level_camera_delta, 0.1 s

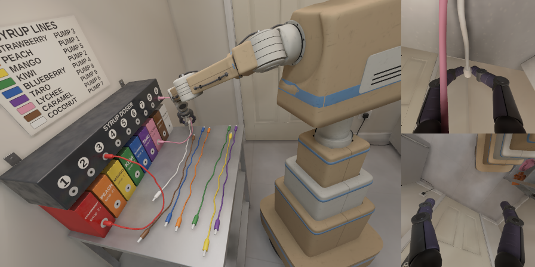R 696 324 954, 0 100 0, -97 0 -25, 126, tips 0 -74 146, 0 74 147. L -206 593 981, -5 87 49, -100 0 -10, 9, tips 0 12 146, 0 -14 147. Base. Camera 609, -13 57 81, 98 22 0

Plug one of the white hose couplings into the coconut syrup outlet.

R500500500500500500500 L500498500500500500491t500484493i500525488
